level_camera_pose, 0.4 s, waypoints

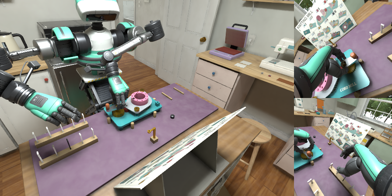R -254 380 413, 36 89 29, 87 -21 -44, 37, tips 15 21 124, 24 73 126, 6 72 125, -10 40 66, -21 39 59. L -123 453 584, -1 100 -3, -60 2 80, 27, tips 15 -26 124, 23 -68 125, 7 -67 125, -10 -43 56, -22 -42 51. Base. Camera 558, 2 57 82, 100 -4 0
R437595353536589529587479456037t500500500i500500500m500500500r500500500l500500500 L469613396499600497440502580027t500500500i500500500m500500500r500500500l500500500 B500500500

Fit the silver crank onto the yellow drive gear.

Ri500501500r500500499l500501499 L469615396499600496438502579012t502480494i499511497m499510497l501501500
